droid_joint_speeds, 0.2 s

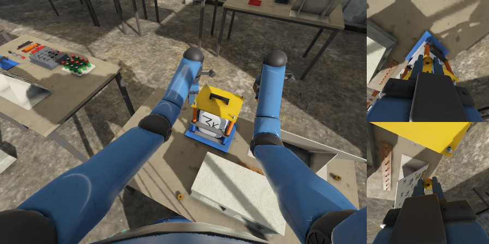R joints 12 44 77 -8 -114 -112, 654 -365 328, 7 -15 -99, 99 11 5, 24. L joints -23 57 50 0 -107 117, 666 -37 321, 0 0 -100, 100 7 0, 26. Torso joints 714. Base. Head 0 54. Camera 104 0 910, 58 0 -81, 0 -100 0

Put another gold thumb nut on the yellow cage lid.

[0.00, 0.23, -0.21, 0.02, 0.00, -0.64, 1.00, 0.00, 0.01, -0.04, 0.00, 0.02, 0.00, 1.00, 0.000, 0.000, 0.000, 0.00, 0.00, 0.00]
